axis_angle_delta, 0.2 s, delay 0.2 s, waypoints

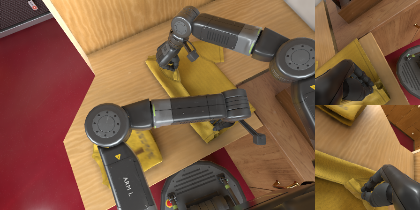R 608 -10 858, -2 -33 -94, 6 94 -33, 0, tips 15 39 125, 21 49 125, 7 48 126, -13 47 122, -27 49 109. L 327 -70 858, -12 41 -90, -26 86 43, 0, tips 14 -40 125, 21 -51 126, 4 -49 126, -13 -47 122, -28 -49 109. Base. Camera 245 159 1532, 33 -8 -94, -33 -94 -3

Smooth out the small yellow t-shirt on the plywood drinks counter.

right position: -0.2 0.4 1.7; rotation: -0.49 0.07 0.87 0.4; gripper: 0.0; thumb: 0.4 3.2 -1.5; index: -0.2 -1.7 -0.8; middle: -0.2 -1.0 -0.5; ring: 0.0 0.0 0.0; little: -0.1 0.0 0.0
left position: -0.1 1.4 1.6; rotation: -0.93 -0.18 -0.32 4.6; thumb: 0.5 -3.3 -1.5; index: -0.2 1.8 -0.8; middle: 0.1 0.8 -0.4; ring: 0.0 0.0 0.0; little: 0.0 0.0 0.0
base: 0.0 0.0 0.0
